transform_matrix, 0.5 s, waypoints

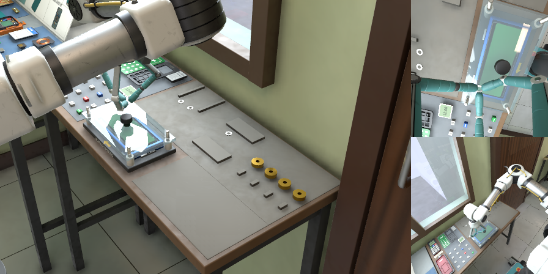R 457 129 44, 1 0 -100, -98 18 -1, 9, tips 0 -10 167, 10 6 168, -10 5 168. Base. Camera 42 -926 782, 42 69 -59, 86 -51 1
matrix: -0.178 -0.984 0.012 0.457 -0.984 0.178 0.003 0.129 -0.005 -0.011 -1.000 0.044; gripper: 0.009; thumb: 0.000 -0.010 0.167; index: 0.010 0.006 0.168; middle: -0.010 0.005 0.168
base: 0.000 0.000 0.000

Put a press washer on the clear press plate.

matrix: -0.178 -0.984 0.004 0.371 -0.984 0.178 0.003 0.165 -0.003 -0.003 -1.000 0.046; gripper: 0.000; thumb: 0.000 -0.008 0.166; index: 0.005 0.003 0.166; middle: -0.006 0.003 0.166
